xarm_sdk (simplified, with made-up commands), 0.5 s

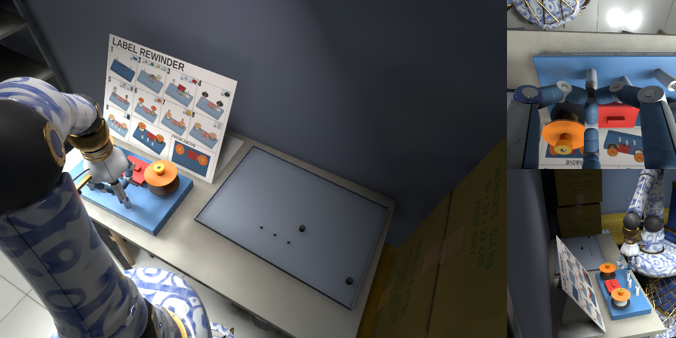R 371 157 105, 1 0 -100, 76 65 0, 9, tips 0 -14 132, 10 6 133, -10 6 132. Camera -12 -192 756, 61 5 -79, 12 -99 4
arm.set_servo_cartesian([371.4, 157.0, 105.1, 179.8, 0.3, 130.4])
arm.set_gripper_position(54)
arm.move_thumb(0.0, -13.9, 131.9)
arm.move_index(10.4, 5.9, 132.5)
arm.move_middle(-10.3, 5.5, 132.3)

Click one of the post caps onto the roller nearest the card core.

arm.set_servo_cartesian([374.1, 157.7, 96.4, 179.7, 0.2, 130.4])
arm.set_gripper_position(0)
arm.move_thumb(0.0, -1.9, 124.9)
arm.move_index(-5.6, -3.1, 118.0)
arm.move_middle(5.7, -4.5, 118.3)
